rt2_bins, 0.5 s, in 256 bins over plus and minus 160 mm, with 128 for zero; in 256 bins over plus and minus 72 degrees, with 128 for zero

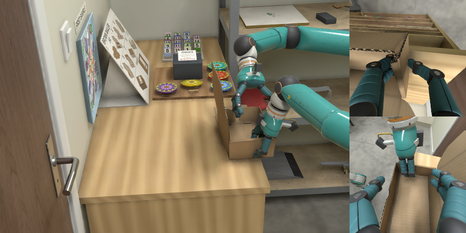R 572 6 118, -6 78 -62, 96 20 16, 99, tips 0 -59 145, 12 58 146, -12 58 146. L 584 91 25, 31 -11 -94, 1 99 -11, 4, tips 0 7 144, 12 -15 145, -12 -14 145. Base. Camera 820 1253 801, 0 -88 -48, -100 2 -4

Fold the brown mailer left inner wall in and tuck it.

0 127 154 114 129 132 125 52 128 128 128 128 128 128 128 128 128 128 128 128 128 128 128 255 128 127 127 128 128 128 128 128 128 128 128 128
